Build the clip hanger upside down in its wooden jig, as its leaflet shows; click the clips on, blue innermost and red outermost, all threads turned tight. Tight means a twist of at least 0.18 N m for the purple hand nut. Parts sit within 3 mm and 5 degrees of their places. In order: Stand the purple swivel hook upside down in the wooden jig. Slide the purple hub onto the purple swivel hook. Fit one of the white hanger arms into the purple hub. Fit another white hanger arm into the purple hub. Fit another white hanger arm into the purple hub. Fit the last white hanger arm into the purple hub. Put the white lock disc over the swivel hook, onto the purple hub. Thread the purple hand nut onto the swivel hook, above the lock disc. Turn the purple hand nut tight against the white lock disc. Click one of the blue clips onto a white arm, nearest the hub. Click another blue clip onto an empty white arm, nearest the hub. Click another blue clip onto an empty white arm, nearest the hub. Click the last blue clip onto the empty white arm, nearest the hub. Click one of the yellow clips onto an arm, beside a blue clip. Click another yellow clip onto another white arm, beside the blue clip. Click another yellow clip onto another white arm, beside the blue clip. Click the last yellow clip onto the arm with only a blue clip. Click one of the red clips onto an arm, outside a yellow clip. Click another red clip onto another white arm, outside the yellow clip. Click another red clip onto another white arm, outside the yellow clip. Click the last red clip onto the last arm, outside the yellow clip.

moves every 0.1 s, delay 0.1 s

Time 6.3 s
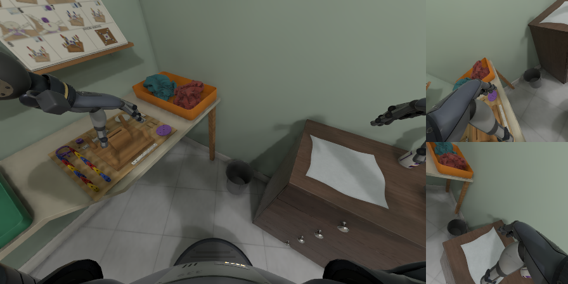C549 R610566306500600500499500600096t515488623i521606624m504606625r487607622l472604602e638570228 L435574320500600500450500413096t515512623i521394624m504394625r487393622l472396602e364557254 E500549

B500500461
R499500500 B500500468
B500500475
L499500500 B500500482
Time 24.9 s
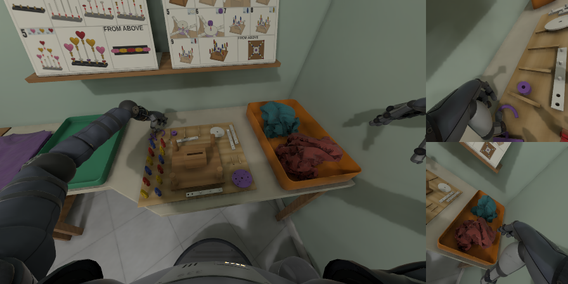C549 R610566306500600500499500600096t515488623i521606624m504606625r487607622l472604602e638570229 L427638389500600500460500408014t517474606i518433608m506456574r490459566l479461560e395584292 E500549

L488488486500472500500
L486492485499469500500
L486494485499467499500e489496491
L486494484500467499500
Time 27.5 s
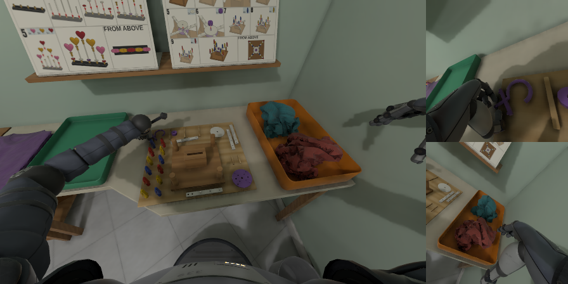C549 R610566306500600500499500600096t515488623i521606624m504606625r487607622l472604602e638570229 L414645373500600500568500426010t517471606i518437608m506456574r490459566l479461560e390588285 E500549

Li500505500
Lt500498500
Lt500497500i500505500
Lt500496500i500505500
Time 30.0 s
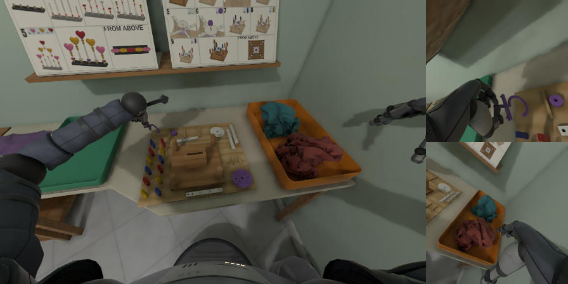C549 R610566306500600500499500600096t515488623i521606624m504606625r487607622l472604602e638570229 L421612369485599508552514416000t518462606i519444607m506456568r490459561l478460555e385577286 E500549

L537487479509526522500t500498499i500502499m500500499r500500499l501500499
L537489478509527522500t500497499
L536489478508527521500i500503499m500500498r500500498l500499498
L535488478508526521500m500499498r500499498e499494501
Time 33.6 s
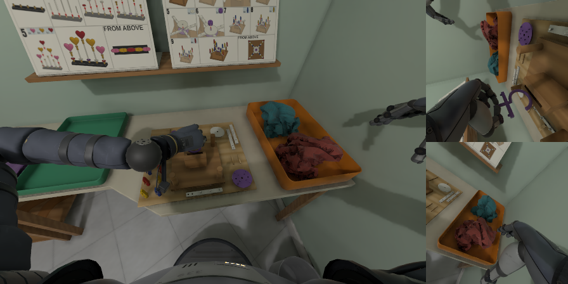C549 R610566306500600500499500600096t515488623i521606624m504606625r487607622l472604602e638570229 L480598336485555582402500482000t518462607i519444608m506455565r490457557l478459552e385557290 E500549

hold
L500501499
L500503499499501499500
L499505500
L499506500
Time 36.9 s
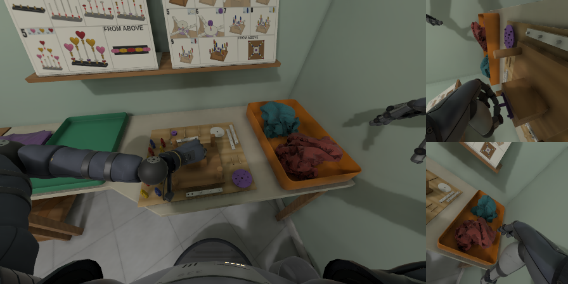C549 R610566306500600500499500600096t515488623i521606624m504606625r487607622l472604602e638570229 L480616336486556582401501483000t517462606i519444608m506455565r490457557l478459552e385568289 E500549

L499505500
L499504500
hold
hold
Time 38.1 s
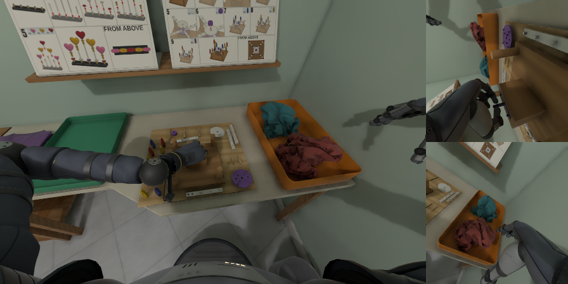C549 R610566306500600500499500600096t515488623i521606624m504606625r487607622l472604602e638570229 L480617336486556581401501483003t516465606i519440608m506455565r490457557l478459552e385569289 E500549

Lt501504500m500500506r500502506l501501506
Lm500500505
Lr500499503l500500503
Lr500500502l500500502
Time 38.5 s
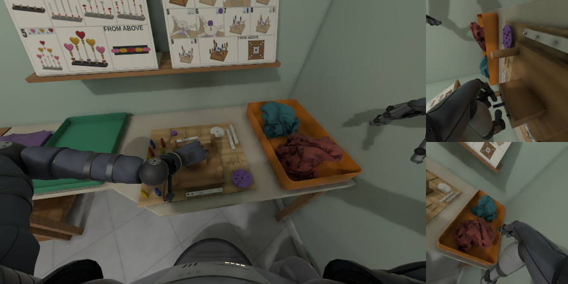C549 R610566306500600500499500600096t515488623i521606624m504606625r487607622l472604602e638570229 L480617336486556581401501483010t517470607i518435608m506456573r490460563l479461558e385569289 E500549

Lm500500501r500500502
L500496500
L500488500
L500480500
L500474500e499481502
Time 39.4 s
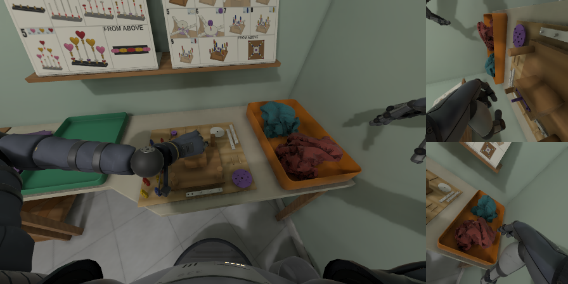C549 R610566306500600500499500600096t515488623i521606624m504606625r487607622l472604602e638570229 L480604336486556582401501483010t517470606i518435608m506456574r490460566l479461560e384560289 E500549

hold
hold
L500500500t500501501i500499502m500500501
Lt501507509i499491511m499499512
Lt501519517i501475517m498486535
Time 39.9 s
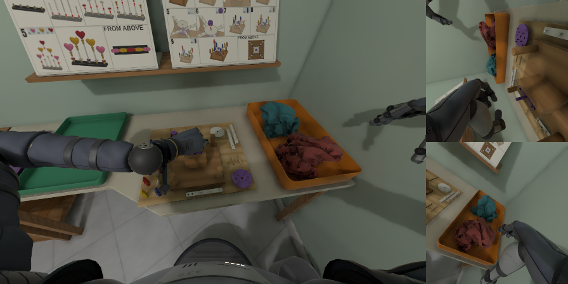C549 R610566306500600500499500600096t515488623i521606624m504606625r487607622l472604602e638570229 L480602336486556581401501483010t517471607i518435609m506456574r490460566l479461560e384559289 E500549

Lt500533515i503467513m499463546
Lt499530508i505473504m501443536
Lt498521501i505488500m502454516
Lt497510498i504494498m501473502
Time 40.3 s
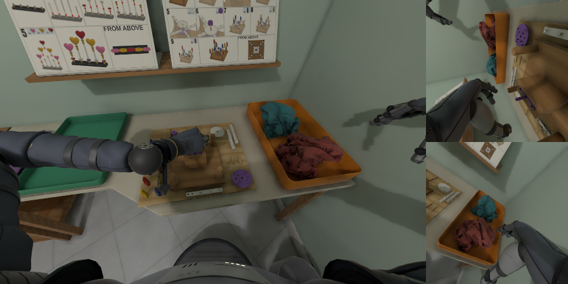C549 R610566306500600500499500600096t515488623i521606624m504606625r487607622l472604602e638570229 L480602336486556581401501483076t518502625i520400626m505421623r490460566l479461560e384559289 E500549

Li502497499m500490499
Lt499502499m500496499
hold
L501500499i500498499m500501500
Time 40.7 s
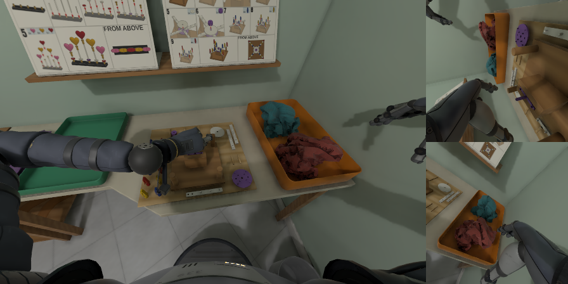C549 R610566306500600500499500600096t515488623i521606624m504606625r487607622l472604602e638570229 L480602336486556581401501483096t515512623i524397625m506394625r490460566l479461560e384559289 E500549

L510502496495495496500m500501500
L522504493490488492500t500499500
L534507490485482489500
L542509487482478486500e557517537
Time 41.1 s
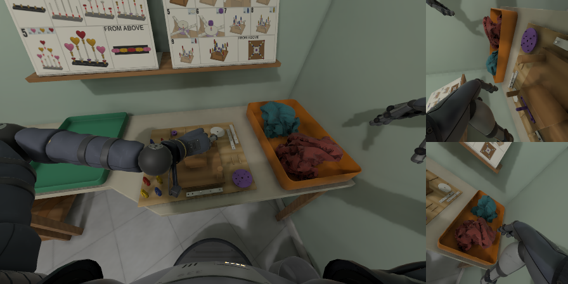C549 R610566306500600500499500600096t515488623i521606624m504606625r487607622l472604602e638570229 L487604334482565573404506471096t515511623i523399626m506395625r490460566l479461560e390561295 E500549

L545510485480476484500
L544510485480475484500
L543510486480475484500
L543510486480475484500
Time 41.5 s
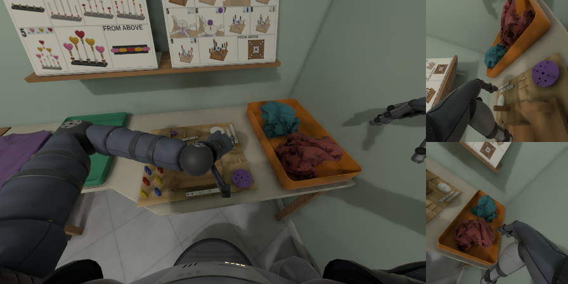C549 R610565306500600500499500600096t515488623i521606624m504606625r487607622l472604602e638569229 L506609326479588542424513436096t515511623i523399626m506395625r490460566l479461560e415570308 E500549

L543510486480476483500e550526502
L542513486481476484500
L534523488484480487500
L525535491488485490500
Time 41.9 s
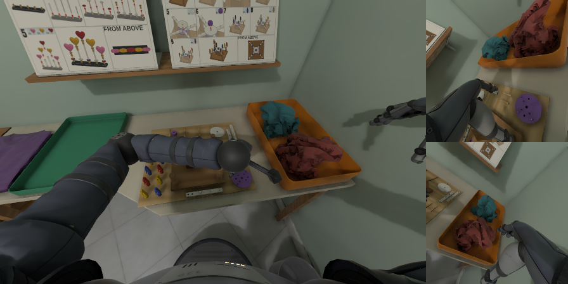C549 R609566306500600500499500600096t515488623i521606624m504606625r487607622l472604602e638570229 L525615319493599509455505411096t515511623i523399626m506395625r490460566l479461560e437583310 E500549

L514538496494492494500
L504533499498498497500
L499520500500500499500e495507496
L499507499
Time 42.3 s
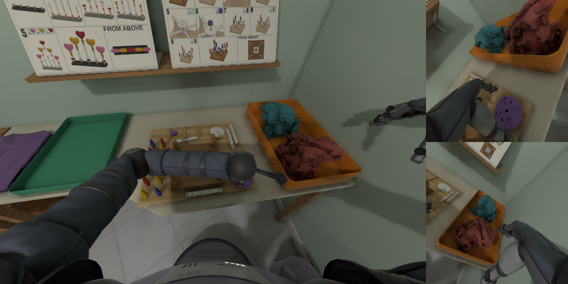C549 R610566306500600500499500600096t515488623i521606624m504606625r487607622l472604602e638570229 L530630317500600500465499406096t515511623i523399626m506395625r490460566l479461560e442594305 E500549

hold
L500500500
hold
hold
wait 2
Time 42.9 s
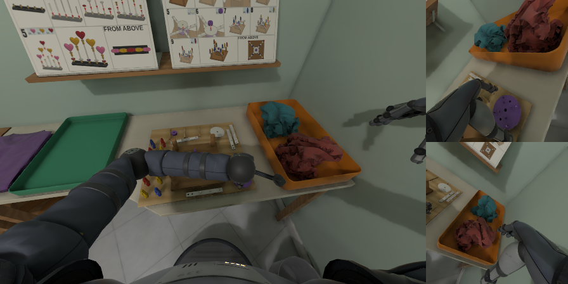C549 R610566306500600500499500600096t515488623i521606624m504606625r487607622l472604602e638570229 L530631317500600500465500406096t515511623i523399626m506395625r490460566l479461560e441595305 E500549

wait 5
L499508500
L499517500
L499520500
L500518500
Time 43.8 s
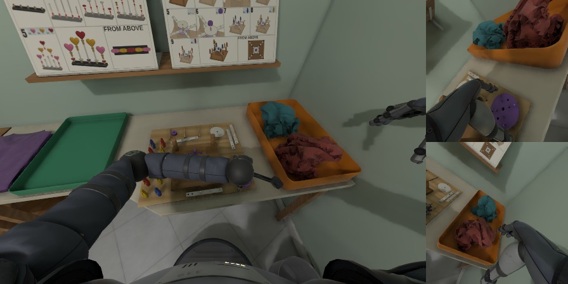C549 R610566306500600500499500600096t515488623i521606624m504606625r487607622l472604602e638570229 L530636317500600500465500406096t515511623i523399626m506395625r490460566l479461560e441596304 E500549

L500511500
L500504500
hold
hold
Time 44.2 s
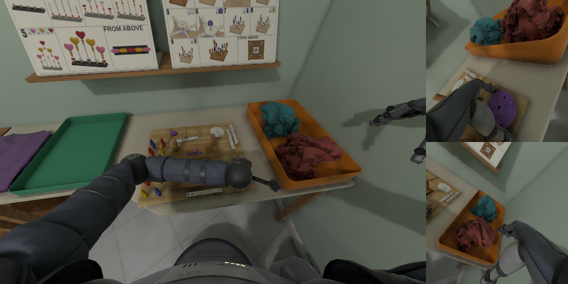C549 R610566306500600500499500600096t515488623i521606624m504606625r487607622l472604602e638570229 L530640317500600500465500406096t515511623i523399626m506395625r490460566l479461560e440598302 E500549

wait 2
Lt500489502i500502500m500505500
Li500502500
Lt500491501i501500499m500505500
Lt500495500i501497498m500505500
Lt500501500i501492498m500505500
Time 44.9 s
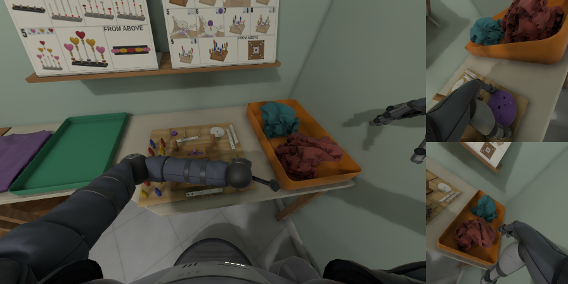C549 R610566306500600500499500600096t515488623i521606624m504606625r487607622l472604602e638570229 L530640317500600500465500406085t515502624i523404627m506400625r490460566l479461560e440598302 E500549

Lm500505500
Lm500505500
Li500498499m500505500
Lm500505500
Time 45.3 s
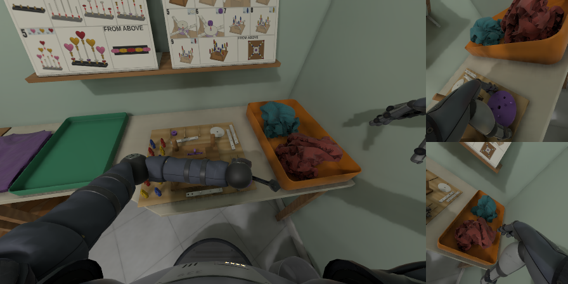C549 R610566306500600500499500600096t515488623i521606624m504606625r487607622l472604602e638570229 L530640317500600500465500406087t515503624i524397625m506407625r490460566l479461560e440598302 E500549

Lt500496501i500501500m500501500
Lt500486502i500503501m500505500r500500498l500500498
Lt501476501i499506501m500509499r500500497
L500496500t501476500i499507501m500512499l501500497
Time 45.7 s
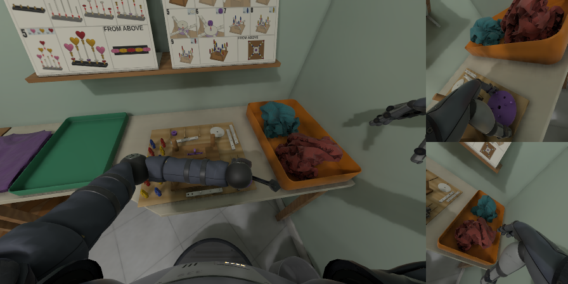C549 R610566306500600500499500600096t515488623i521606624m504606625r487607622l472604602e638570229 L530640317500600500465500406080t515500625i524403627m506407625r490460565l479461559e440598302 E500549

L500489500t500479500m500515499r500500497
L500483500m500516499r500500497l501499497
L500480499e502489506
L500478500t499480500r500500497l500500498e502488507
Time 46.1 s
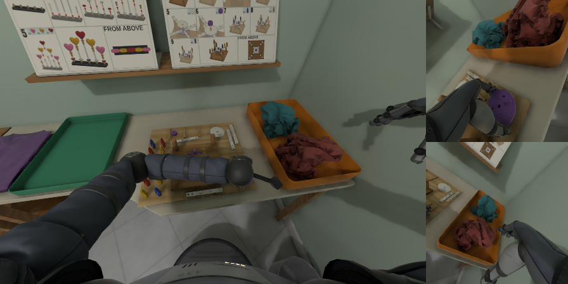C549 R610566306500600500499500600096t515488623i521606624m504606625r487607622l472604602e638570229 L530634317500600500465500406078t516498625i523404627m506406625r491460561l479460555e441597303 E500549

L500477500l500500498e503489506
L499471500r499499497l500500498e503487507
L497460501
L488456505t498480500l500499498
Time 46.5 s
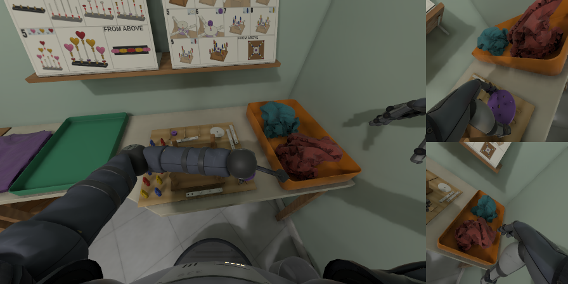C549 R610566306500600500499500600096t515488623i521606624m504606625r487607622l472604602e638570229 L530625317500600500465500406078t516498625i523404627m506406625r490460558l479460553e442592306 E500549

L473463510e477481507
L460473514r500499499l500499499e459473507
L453480517e450475502
L451484518e448484494
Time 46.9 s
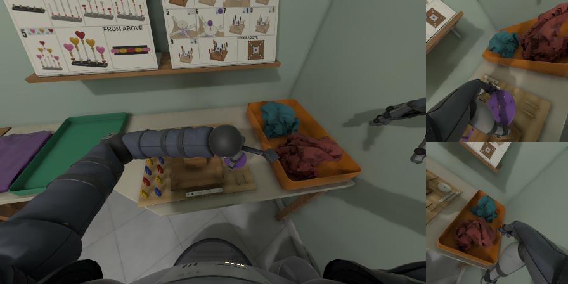C549 R610566306500600500499500600096t515488623i521606624m504606625r487607622l472604602e638570229 L517608322500600500465500406078t514498625i523404627m506406625r490458557l478459551e433582310 E500549

L450486517r500498499e449490488
L451485517e449492484
L451485518e452491481
L455492517500500500500e457493479
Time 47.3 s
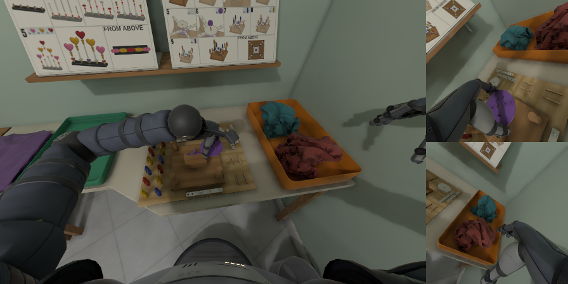C549 R610566306500600500499500600096t515488623i521606624m504606625r487607622l472604602e638570229 L495601330500600500465500406078t514498625i523404627m506406625r490457556l478458551e411576305 E500549

L462505513e467505478
L474517509e476513480
L488525505
L498524501
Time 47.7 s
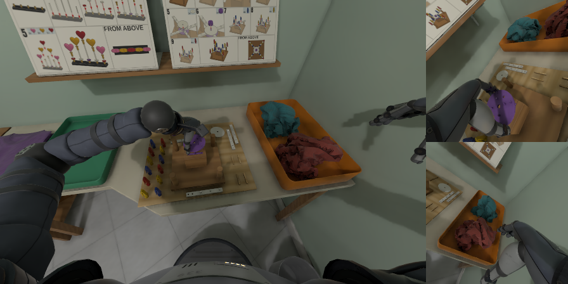C549 R610566306500600500499500600096t515488623i521606624m504606625r487607622l472604602e638570229 L481605335501600500465500407078t514498625i523404627m506406625r490457556l478458551e396577295 E500549

L501513500
L500503500
hold
hold
L500501499500501501500
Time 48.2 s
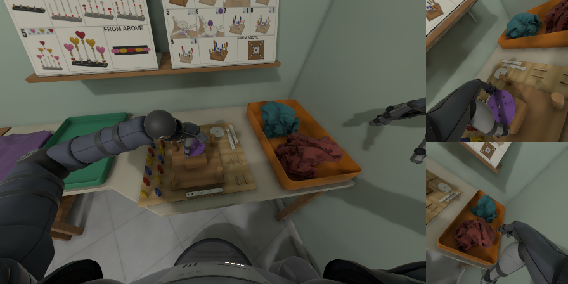C549 R610566306500600500499500600096t515488623i521606624m504606625r487607622l472604602e638570229 L481610335500600500465500406078t514498625i523404627m506406625r490457556l478458551e395581293 E500549

L501503499501501502500t500481500i500506502
L502504499501500502500
L502505498501500503500
L501506499
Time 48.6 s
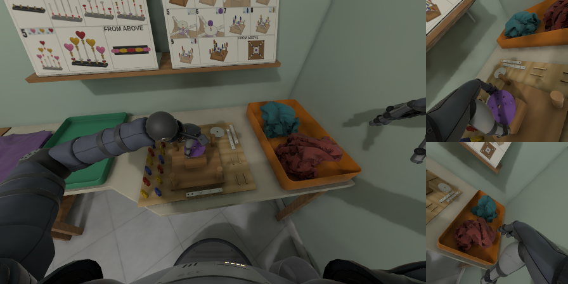C549 R610566306500600500499500600096t515488623i521606624m504606625r487607622l472604602e638570229 L481611334498600501464500407078t514498625i523404627m506406625r490457556l478458551e395581294 E500549

L500505500
L499505500
L498506499
L498507499
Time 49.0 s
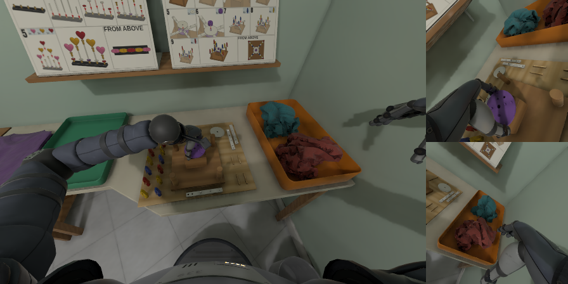C549 R610566306500600500499500600096t515488623i521606624m504606625r487607622l472604602e638570229 L481613334496600502464501407078t514498625i524404627m506407625r490457556l478458551e396582294 E500549

L501500500
Lt502479499i499511501m500507499
Lt503479499i499513502m501504500
hold
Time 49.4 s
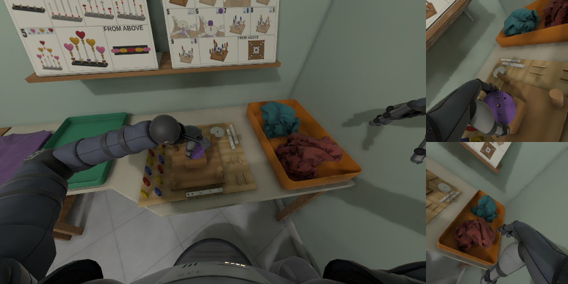C549 R610566306500600500499500600096t515488623i521606624m504606625r487607622l472604602e638570228 L481613334496600502464500407072t513496625i524403627m505416625r490457556l478458551e396582294 E500549

L500500500
Li498514502m500505500
L501499499
L501496499
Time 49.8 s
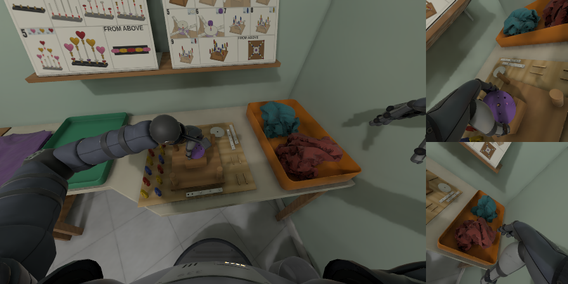C549 R610566306500600500499500600096t515488623i521606624m504606625r487607622l472604602e638570229 L481613334496600502464500407072t514496625i525403627m506415625r490457556l478458551e396582294 E500549

L501495500
hold
L500499500
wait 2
L499500500499500498500
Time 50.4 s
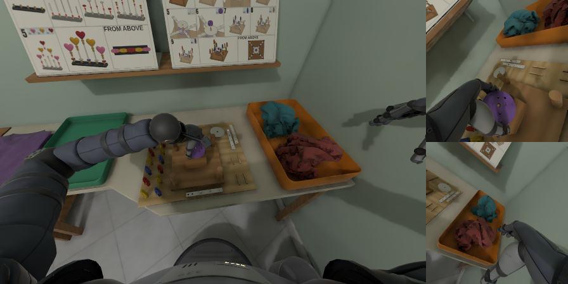C549 R610566306500600500499500600096t515488623i521606624m504606625r487607622l472604602e638570229 L482612334496600502464500407072t514496625i525403627m506416625r490457556l478458551e397581295 E500549

L499500501497500495500t503479499i497513501
L498500501496500493500
L498501500496500493500
L498500500496500493500
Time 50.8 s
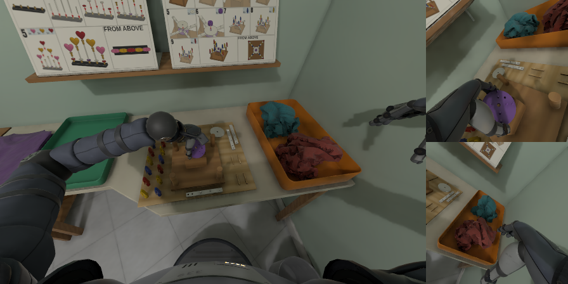C549 R610566306500600500499500600096t515488623i521606624m504606625r487607622l472604602e638570229 L482612334502600498464499407071t515496625i524403626m505416625r490457556l478458551e395582293 E500549

L498500501496500492500
L498500501496500492500
L498500500495501492500
L498501500495501492500
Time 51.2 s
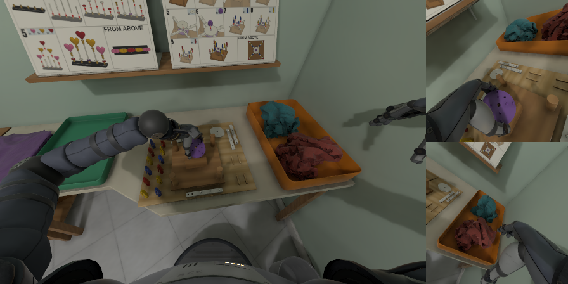C549 R610566306500600500499500600096t515488623i521606624m504606625r487607622l472604602e638570229 L481612334514599492463498407071t516495625i523403626m505416625r490457556l478458551e391583289 E500549

L499501501496500492500
L499500501496500493500
L498500501496500493500
L498501500496500492500t500480499m501505499
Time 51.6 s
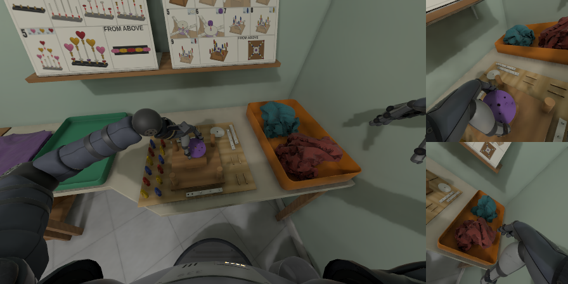C549 R610566306500600500499500600096t515488623i521606624m504606625r487607622l472604602e638570229 L481612334525596485462496408071t516495625i523403626m505416625r490457556l478458551e388585286 E500549

L498501500496500492500
L498501501495500493500
L499500501495500492500
L499500501496500492500
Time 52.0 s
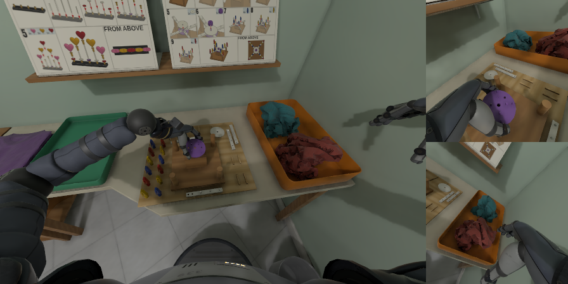C549 R610566306500600500499500600096t515488623i521606624m504606625r487607622l472604602e638570229 L481612334535591479462494408071t515496625i523403626m506416625r490457556l478458551e386586282 E500549

L498501500496500493500
L498501500496500493500
L498501501496500492500
L499501501496500492500
